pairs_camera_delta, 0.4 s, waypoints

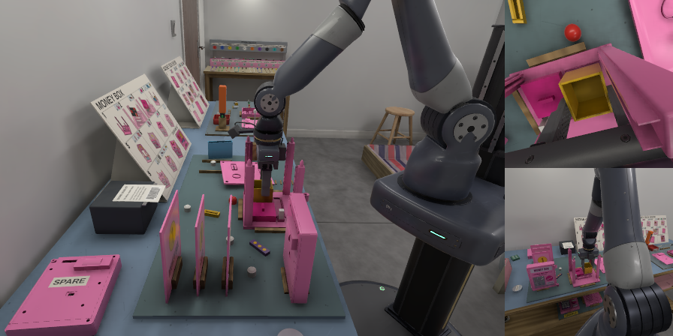R 32 45 781, -4 90 43, -3 -43 90, 49. Base. Camera 443, 4 -90 -44

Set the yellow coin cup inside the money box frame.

position x=+0 y=+5 z=+2 rotation rx=+0.0 ry=-0.4 rz=-0.2 grip=-4 | base forward=+0 left=+0 turn_left=+0.0
